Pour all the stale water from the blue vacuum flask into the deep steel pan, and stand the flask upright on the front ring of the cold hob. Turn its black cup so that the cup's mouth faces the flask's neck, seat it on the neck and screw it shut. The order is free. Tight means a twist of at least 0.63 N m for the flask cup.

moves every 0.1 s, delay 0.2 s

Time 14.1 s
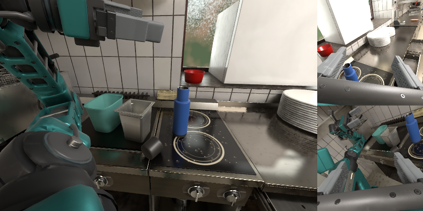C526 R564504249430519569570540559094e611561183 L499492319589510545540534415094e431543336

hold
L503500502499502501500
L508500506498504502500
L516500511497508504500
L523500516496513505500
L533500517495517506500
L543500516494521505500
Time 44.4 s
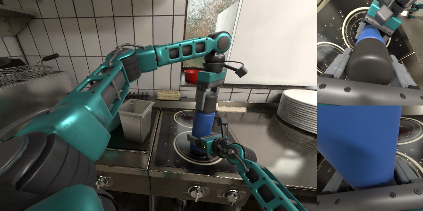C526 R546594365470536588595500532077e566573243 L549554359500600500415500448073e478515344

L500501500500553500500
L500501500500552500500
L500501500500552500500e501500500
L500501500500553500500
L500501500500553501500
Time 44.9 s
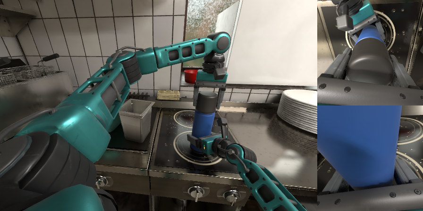C526 R546594365470536589595500532077e566573243 L549555359500600500410500543073e478516344

L500501501500553501500
L500501501500553500500e500500500
R500500500 L500501500501553500500
L500501500501553500500
L501501501501553500500
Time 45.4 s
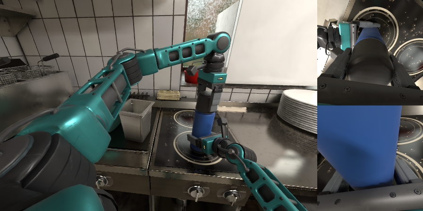C526 R546594365470536588595500532077e566573243 L549555359500600499487501599073e479517345

L500501501501553500500
L500501500501552500500e499499500
L500501500501552500500
L501501501500553500500
L501501501500553500500
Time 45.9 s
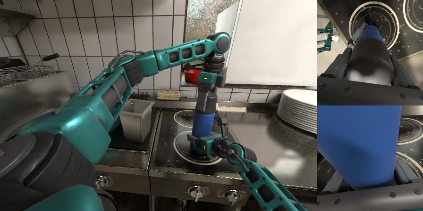C526 R546594365470536589595499532077e566573243 L549555359500600500576500565073e479518345

L500501500501553499500e500501501
L500501500501553499500
L500501500500552499500
L501501500500545499500
L501501500500535499513e499499500
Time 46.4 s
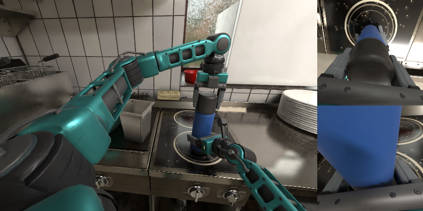C526 R547594365470536589595499532077e566573243 L549555359500600500596500472073e479520345

L501501500500520499500
hold
hold
L499499500500496500500
L500499500500477500500
